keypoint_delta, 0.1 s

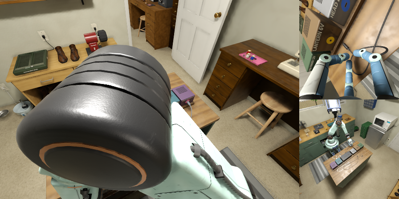R -234 611 199, -28 75 60, 34 66 -67, 17, tips 0 -7 141, 18 11 147, -18 10 147. Base. Camera 1527, 0 75 67, 100 0 0

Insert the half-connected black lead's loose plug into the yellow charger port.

R500500500498496504502504496t500526477i500499500m500500500 B500500500
